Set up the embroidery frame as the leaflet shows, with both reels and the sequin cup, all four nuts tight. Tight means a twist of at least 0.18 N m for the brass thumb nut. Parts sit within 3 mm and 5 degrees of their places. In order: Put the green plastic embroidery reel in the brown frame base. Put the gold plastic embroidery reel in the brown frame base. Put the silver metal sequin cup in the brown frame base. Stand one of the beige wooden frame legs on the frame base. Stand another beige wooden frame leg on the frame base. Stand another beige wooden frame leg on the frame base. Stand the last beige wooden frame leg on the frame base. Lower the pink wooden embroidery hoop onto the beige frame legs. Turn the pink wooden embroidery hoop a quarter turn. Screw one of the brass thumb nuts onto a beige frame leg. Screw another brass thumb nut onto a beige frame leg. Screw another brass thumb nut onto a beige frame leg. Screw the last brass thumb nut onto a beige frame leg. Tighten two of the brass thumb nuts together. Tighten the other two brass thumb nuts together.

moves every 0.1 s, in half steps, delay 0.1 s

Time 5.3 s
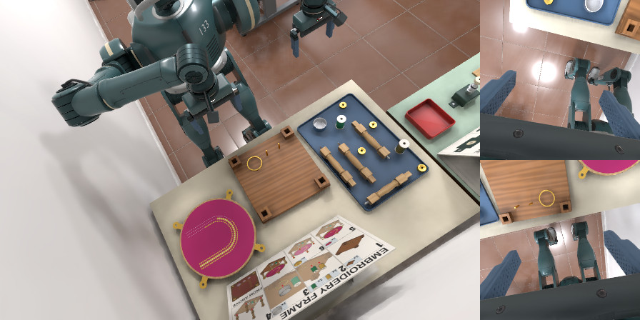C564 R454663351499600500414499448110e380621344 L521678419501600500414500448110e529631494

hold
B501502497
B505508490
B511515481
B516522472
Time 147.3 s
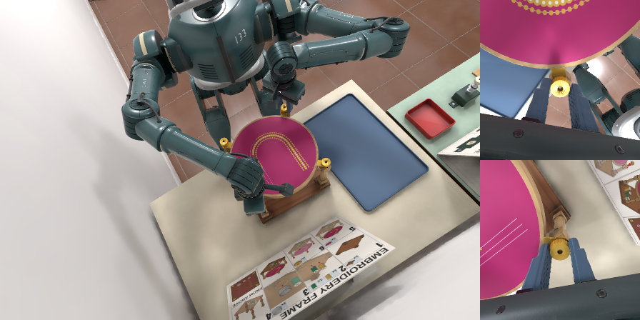C564 R476696303499600500489500401025e412638342 L497693375498600500430498571025e566660399

L500500500500524500500
R500500500500504500500
hold
hold
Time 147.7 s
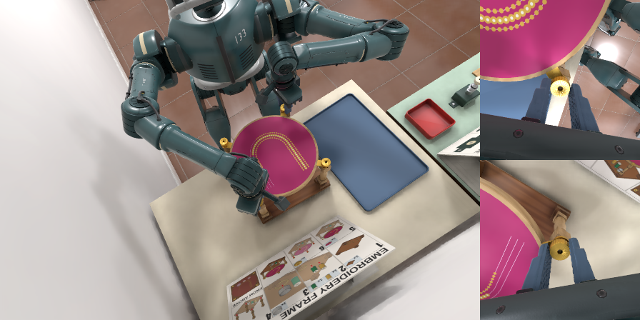C564 R476696303499600500469500405025e412637342 L497693375498600500445498583025e566660398

R500500500500452500512 L500500500500454500512
R500500500500404500500 L500500500502408499500
R498500501500388500500 L500500500502390499500e502476508
R500500500501386502500 L500498500500388500500
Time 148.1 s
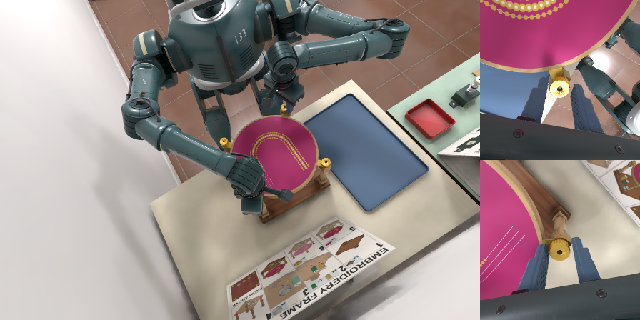C564 R476696303499600500514500401037e411639341 L497693375498600501415498552037e566657399

R499500498501386502500 L500500500500388500500
R500500500500386500500e496506497 L500500500503388501500e502478508
R500502500500388500500 L500500500503390501500
R500500500500386500500 L500500500500388500500
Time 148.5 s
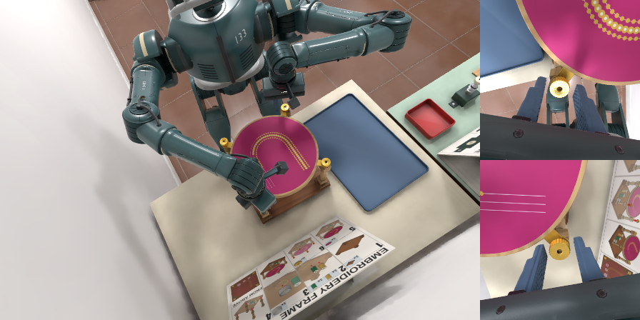C564 R476696303499600500584501446037e411641340 L497693374498600500404498471037e566652401

R500500500500386500500 L500500500500390500500
R499500498500386500500 L500500500502390499500e500476509
R500500500500386500500 L500500500503388501500
R500500500500388500500 L500500500501388502500
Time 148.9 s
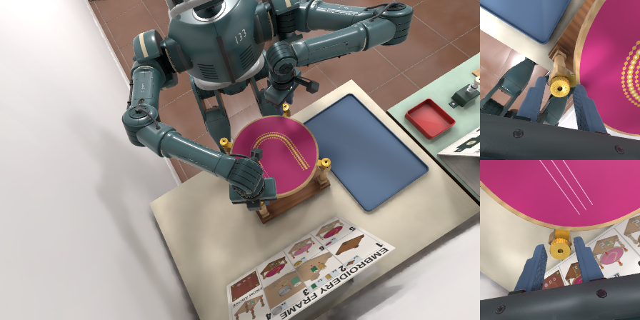C564 R476696303499600500596501528037e410644339 L497693375499600500457500410037e566648403

R501500502500388500500 L500500500500388500500
R500502500500386500500 L501500502502390499500e498474510
R500500500500386500500 L500500500502390499500
R500500500500386500500 L500500500500390500500
